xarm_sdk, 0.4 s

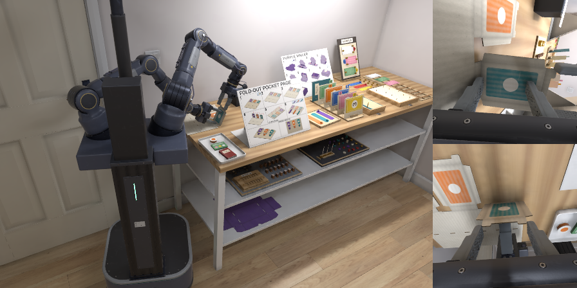R 373 -465 111, -15 42 -90, -94 -35 0, 66. L 361 -433 44, 31 -82 -49, 17 -46 87, 63. Base. Camera -1334 -166 945, 83 -13 -53, -14 -99 2
right.set_servo_cartesian([372.5, -465.4, 111.3, -179.9, 26.3, -69.5])
right.set_gripper_position(508)
left.set_servo_cartesian([361.2, -432.6, 43.6, 119.3, -0.1, 20.4])
left.set_gripper_position(489)
base.move(0.0, 0.0, 0.0)

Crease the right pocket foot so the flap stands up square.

right.set_servo_cartesian([368.1, -455.4, 100.5, -179.8, 27.1, -69.4])
right.set_gripper_position(459)
left.set_servo_cartesian([361.5, -432.3, 38.1, 120.0, -0.1, 20.6])
left.set_gripper_position(505)
base.move(-0.3, 0.1, 0.0)
